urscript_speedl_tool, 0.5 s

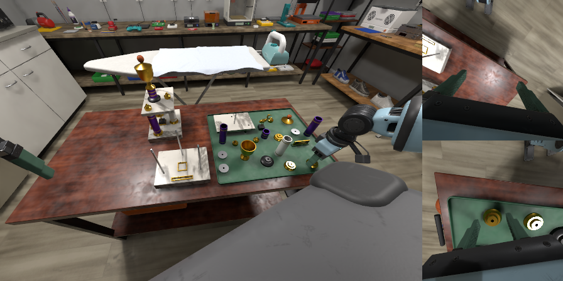R 411 470 302, 0 100 0, -89 0 -45, 57. L -385 255 110, 0 100 0, -90 0 -44, 110. Base. Head -26 49. Camera 501, 0 76 65, 100 0 0

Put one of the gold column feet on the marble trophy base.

speedl(in_tool([0.000, 0.000, 0.027, 0.02, 0.01, 0.00]), a=5) # right
rq_move(161) # right
speedl(in_tool([0.000, 0.000, 0.000, 0.00, 0.00, 0.00]), a=5) # left
rq_move(0) # left
set_base([0.000, 0.000, 0.000])
set_head([0.00, 0.00])
